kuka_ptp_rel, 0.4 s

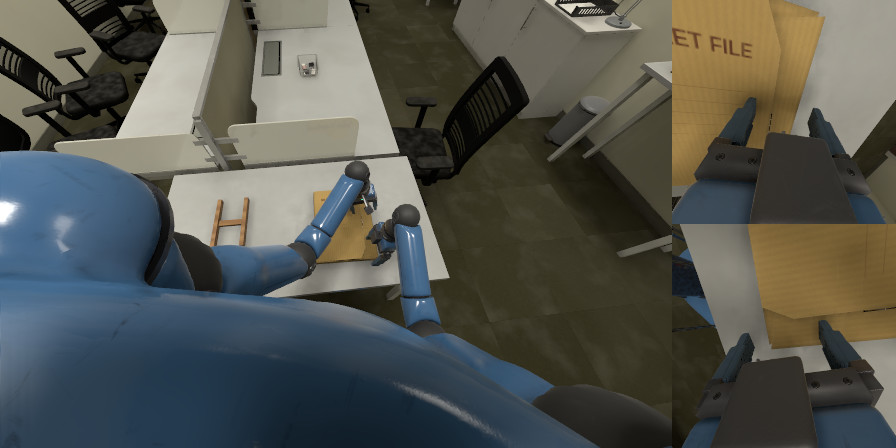R joints -23 8 96 18 -107 -89, 417 -4 41, -17 24 -96, 89 45 -4, 94. L joints -12 20 82 8 -94 38, 573 79 53, 11 -17 -98, 41 -89 21, 76. Torso joints 652. Base. Camera 90 22 808, 44 16 -88, 34 -94 0

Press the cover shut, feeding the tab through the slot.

R: PTP_REL {A1 -0.25, A2 0.03, A3 -0.07, A4 0.01, A5 0.11, A6 0.23}
R: GRIP(94.0)
L: PTP_REL {A1 0.03, A2 0.01, A3 -0.24, A4 0.01, A5 0.23, A6 -0.07}
